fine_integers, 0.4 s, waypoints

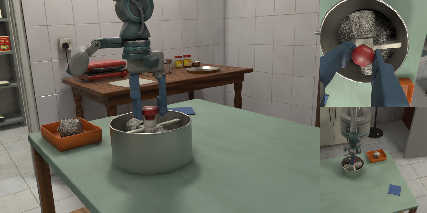R 643 98 896, 0 -2 -100, -100 -6 0, 42. Camera 577 -661 1101, 14 96 -24, 99 -16 -5
64286,9755,89564,22811,-21463,196,4190

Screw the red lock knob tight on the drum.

65191,11544,89501,10387,-29708,96,2528
